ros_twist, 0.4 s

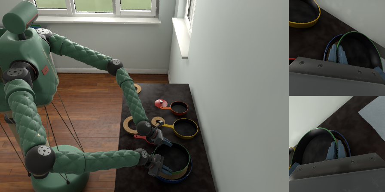R 908 -587 82, 80 -10 -60, -31 -91 -26, 7. L 936 -388 82, 79 -12 -60, 5 -96 26, 7. Camera 709 -1317 1267, 5 76 -65, 100 -5 2

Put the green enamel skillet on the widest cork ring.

right_twist: {linear: {x: 0.004, y: -0.001, z: -0.060}, angular: {x: -0.02, y: 0.06, z: 0.01}}
right_gripper: {position: 0.000}
left_twist: {linear: {x: 0.002, y: 0.000, z: -0.063}, angular: {x: -0.02, y: 0.06, z: 0.01}}
left_gripper: {position: 0.000}
